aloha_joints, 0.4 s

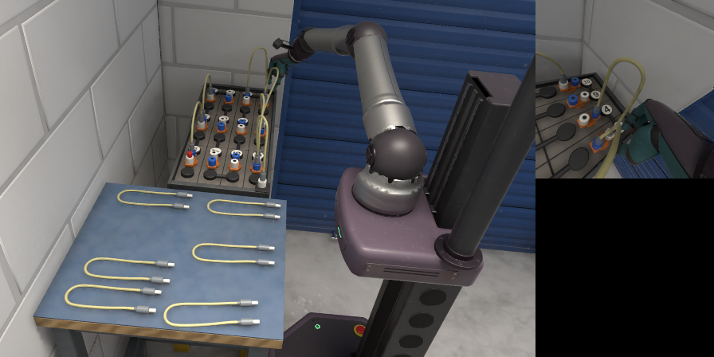R joints 82 71 17 40 10 37 -22, 323 -711 87, 20 10 -97, 48 -88 1, 12, tips 14 28 124, 15 66 125, 6 44 71, -10 40 65, -22 39 57. Torso joints 717. Base. Camera 332 763 792, -2 -79 -61, -100 -5 9
[1.437, 1.242, 0.299, 0.705, 0.180, 0.646, -0.393, 0.13, 0.014, 0.028, 0.124, 0.015, 0.066, 0.125, 0.006, 0.044, 0.071, -0.010, 0.040, 0.065, -0.022, 0.039, 0.057, 0.717, 0.000, 0.000, 0.000]

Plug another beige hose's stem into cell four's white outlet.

[1.362, 0.966, 0.117, 1.064, 0.038, 0.600, -0.178, 0.13, 0.015, 0.028, 0.124, 0.015, 0.066, 0.125, 0.006, 0.044, 0.072, -0.010, 0.040, 0.066, -0.021, 0.039, 0.059, 0.717, 0.000, 0.000, 0.000]
